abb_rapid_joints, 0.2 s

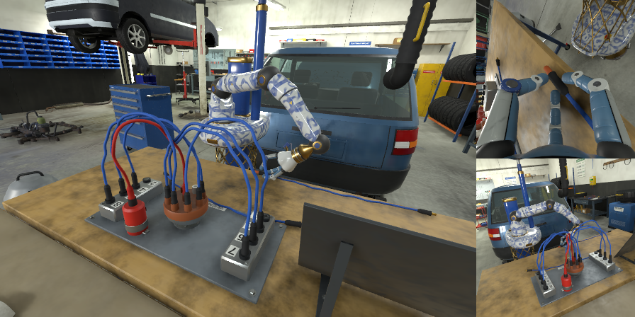R joints -63 72 7 65 -23 92 -11, 287 336 19, -1 -77 -64, 2 64 -77, 27, tips 0 -22 146, 19 9 146, -18 10 146. Torso joints 584. Base. Camera 1090 559 432, -84 -37 -39, -41 91 3
MoveAbsJ [-62.5,72.4,7.1,65.1,-22.9,92.0,-11.0], vmax, fine, tool0;
g_MoveTo 26.5;
Set_thumb [0.0,-21.8,146.3];
Set_index [19.2,9.3,145.9];
Set_middle [-18.2,9.7,145.7];
Set_torso [584.1];
Set_base [0.0,0.0,0.0];

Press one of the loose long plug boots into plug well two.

MoveAbsJ [-62.5,72.1,7.1,65.4,-22.9,92.0,-11.1], vmax, fine, tool0;
g_MoveTo 27.8;
Set_thumb [0.0,-21.9,146.2];
Set_index [19.2,10.6,146.3];
Set_middle [-18.9,11.2,146.4];
Set_base [-0.3,0.2,0.0];
